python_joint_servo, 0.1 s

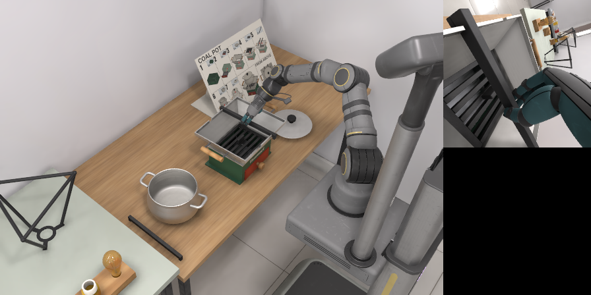R joints 52 56 39 80 15 55 -136, 550 -97 181, 39 4 -92, -5 100 2, 7, tips 13 29 104, 18 48 105, 4 49 105. Torso joints 576. Base. Camera -235 952 1396, 46 -52 -72, -76 -65 0
arm.servo_j([0.900, 0.982, 0.683, 1.389, 0.255, 0.953, -2.372])
arm.gripper.move(0.007)
arm.move_thumb(0.013, 0.029, 0.104)
arm.move_index(0.018, 0.048, 0.105)
arm.move_middle(0.004, 0.049, 0.105)
torso.move(0.576)
base.move(0.000, 0.000, 0.000)

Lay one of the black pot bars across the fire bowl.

arm.gripper.move(0.012)
arm.move_thumb(0.013, 0.026, 0.104)
arm.move_index(0.018, 0.051, 0.105)
arm.move_middle(0.004, 0.052, 0.106)
